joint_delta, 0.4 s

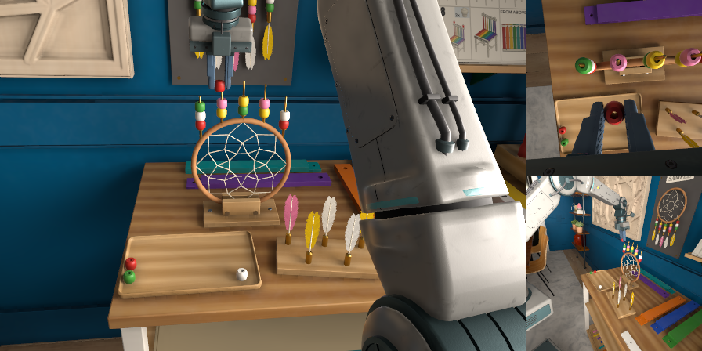R joints 17 36 7 68 -9 62 18, 697 -162 348, 22 -11 -97, -44 -90 -1, 20. Torso joints 525. Base. Camera -22 242 590, 71 -52 -48, -56 -82 5

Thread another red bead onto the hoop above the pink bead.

R502588496324498585474490 B500500500
